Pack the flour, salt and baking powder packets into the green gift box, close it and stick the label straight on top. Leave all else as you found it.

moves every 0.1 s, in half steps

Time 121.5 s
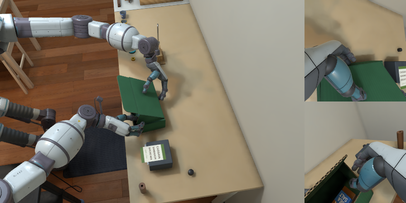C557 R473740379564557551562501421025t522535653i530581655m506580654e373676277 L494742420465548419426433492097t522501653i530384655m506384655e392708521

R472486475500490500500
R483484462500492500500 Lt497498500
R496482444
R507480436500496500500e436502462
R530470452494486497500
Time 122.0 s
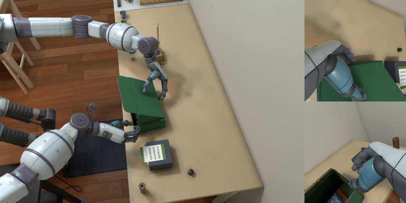C557 R469736368561557555567500426026t522535653i530581655m506581654e359675268 L494741420465548419426433492096t522501653i530384655m506384655e392708521

R547462475487474494500
R560456494483466490500 Lt497498500
R559460502481464491500
R553460507481466491500
R546460514481466493500
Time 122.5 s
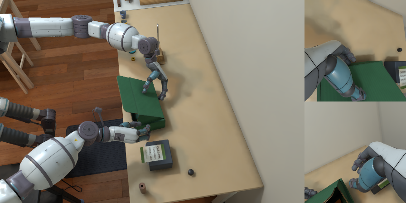C557 R480727366551561561582487444026t522535653i530581655m506581654e356671267 L494742420465548419426433492096t521500653i530384655m506384655e392708521

R541462521479466495500
R534466528477466497500
R527466535475468497500
R518468542474470500500t500503500i500497500m500498500e536448529
R507468550472472500500t500506500i500494500m500495500 Le499496506
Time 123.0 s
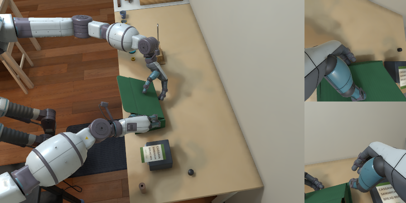C557 R488718374534573560594475477025t522536653i530581655m506580654e363661272 L494741420465548419426433492096t521500653i530384655m506384655e392708521

R497470553470472502500i500494500 Lt498498501
R488468558470472504500t500505500i500493500m500495500
R478474560469474506500t500504500m500495500
R470474561467476507500t500503499i500497499m500499500e526400555 Lt499499500
R462472562467478509500t500501500m500499500e522402560
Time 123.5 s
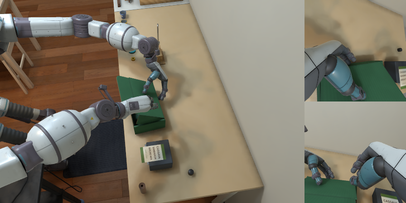C557 R484712387519587545597476506009t522543653i530572655m506573655e371639283 L494742420465548419426433492095t521499654i530384655m506384655e392707521

R452474561467480509500t500501500m500499500e517400564
R444474562465480509500e513402569
R440474563463482511500e509406569 Lt500499499
R436472561465482511500e508414572
R435474557467484511500e506432562 Lt500500499
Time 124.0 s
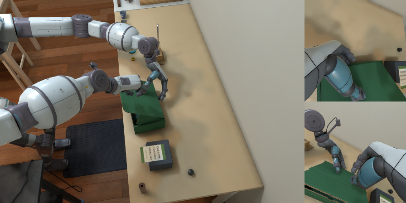C557 R471707400507597522596487525007t522544653i530572654m506572655e374616300 L494742420465548419426433492095t521499653i530384655m506384655e392708521

R436478551469484510500e512464543
R449484541475488509500e517496522
R465488527483492506500e517510508
R482494513e510510503
R493498505498498502500e504504499 Lt499500501
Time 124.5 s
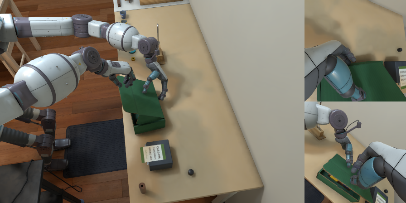C557 R458702410500600501593499537007t522544653i530572654m506572654e377612305 L494742420465548419426433492095t521500653i530384655m506384655e392707521

Re502504500
hold
Lt499501500
hold
R492512499
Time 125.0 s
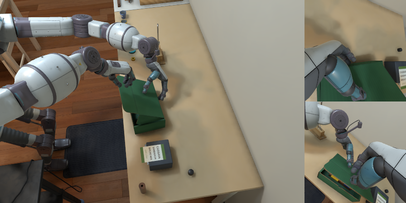C557 R458702410500600501593500537007t522544653i530572654m506572654e377613305 L494742420465548419426433492096t521500654i530384655m506384655e392707521

R478534499500498498500
R471548498
R473546498499500496500
R475546493501500494500 L500500500500500500500
R468556490505500489500 L498500500498500502500
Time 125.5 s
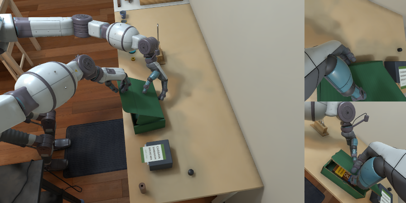C557 R451713409503600501592496538007t522544653i530572654m506572654e378616303 L494742420465548419426433492096t521500653i530384655m506384655e392707521

R462568487508500483500e502562455 L498500500499498504500
R458574488509500479500e503580447 L500500498499498504500t501500500
R462580489511500476500i499500501e507596447
R468582490511498474500e510608452 L500500500500500502500
R473586492512498472500m499499500 L500500502500500502500m500501500
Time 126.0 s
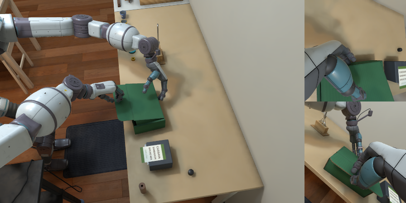C557 R444729407521598508590478537007t522544653i529572655m506572654e379635292 L493741420465546419428431492096t522500653i530384655m506383655e392708521

R475588493512500470500
R479584495514500468500t499501500
R483572496514500466500i501500500
R490558497516498466500
R494546499515498464500
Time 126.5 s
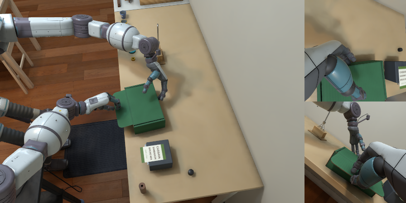C557 R440747406549585520579447532006t521545653i530572655m505572654e380663284 L494742420464546419428431492096t522500653i530384655m506384655e392707521

R496540499515500464500e506578497
R500540500515500464500m501500500e518562512
R506542501515500464500e532548528 Lm499501500
R510542503515498464500e542540541
R511536505514498468500m500499500e547530548
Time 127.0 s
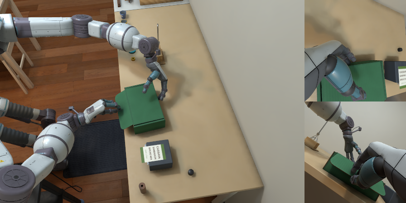C557 R441754406572563529558422524007t521545653i530572655m506572654e385677288 L493742420464546419428431492096t522500653i530384655m506383654e392707521

R513526506512498472500e547520550
R515512506509500479500e541510547 L500498500498500502500
R519498505506500487500m500500501e531492536
R521480505503500492500e524472529 L500500500499500504500
R521466505t501501500m500502502e515462518 L500502498m500504500
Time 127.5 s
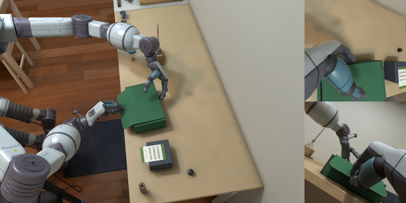C557 R444753408580550534546413519009t521541654i530572655m506571655e393678297 L494741421464545418429430493098t522500653i530384655m507380654e393707520

R521454503501502496500t501503499m500501500e505464507 Lm499505500
R521452503 L495502497501500504500m499507501
R523452503501502496500t500504499 L495502497499500506500m498508501
R525456505t500505499 Lm498509501
R527462504501500496500 L497502496
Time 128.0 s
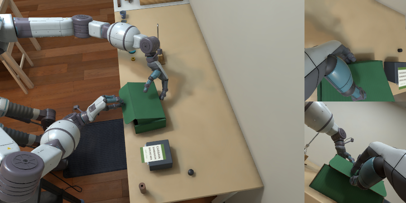C557 R448743408581548534545412518010t521542654i530572655m506572654e393670297 L494741421464545418430429492098t522500653i530384655m507380654e393707520

R527466504501500496500t500506499 Lm498510500
R529470504 Lm498510500
R529472506499502496500t500506498 Lm498511500
R523478505m500499500 L495500497499502504500
Lm499511500
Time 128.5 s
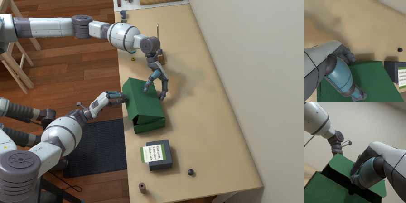C557 R453736410582546534542411517004t522547652i530572655m506571654e392666296 L494741421463544418430428493096t522500653i530384655m505384655e393707519

R508498499
R506500499
Lm500508500
Rt500501500 Lm501508500
R506502499m500501501 Lm501507500
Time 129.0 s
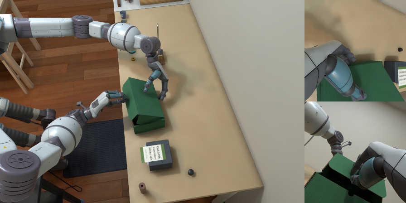C557 R453735410582546534542411517005t521546652i530572655m506571654e392666296 L494741421463544418431428493095t522500653i530384655m505385655e393707519

R512506502 L495500497500500500500
R519510504500500500500t500499501i500497500m500499501
R525510505500500502500t500498501i500493500m500496501 L495500497500500498500
R525510505499500506500 L494502497501500494500m500506500
R523510505495500509500t500501500i500497499m500500501e508486513 L491502495503500492500m500505500
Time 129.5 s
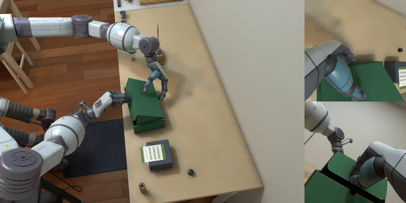C557 R457738411581548534544412518001t521544654i530566655m506565654e394667298 L494742420465546419428431492095t522500653i530384655m506386655e393707520

R521508503495500511500t500506498i499496498m500501500e506482511 L491502495503500490500
R516510502494500513500t501510498i499495498m500501500 L491504495503500490500m500503500
R510512501494500513500t501510497i500495498m499500500 L492506497502502488500
R504514499495500511500m500501501 L489506495502502488500
R502514498497502506500t501504499i500497499 L491506495502500488500m500502500
